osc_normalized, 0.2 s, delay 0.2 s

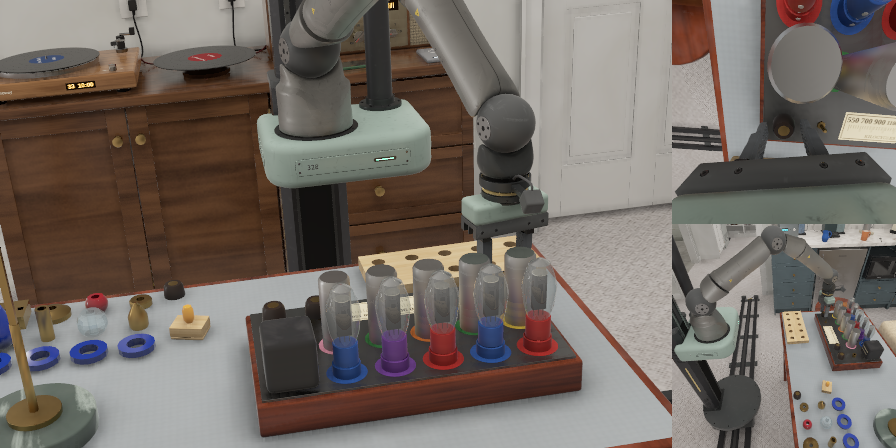R 641 186 79, 0 -1 -100, 17 -98 1, 46. Base. Camera 1767 -186 675, -91 11 -39, 15 99 -7

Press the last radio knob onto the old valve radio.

[-0.096, -0.212, 0.066, 0.000, -0.003, -0.061, 0.16, 0.000, 0.000, 0.000]
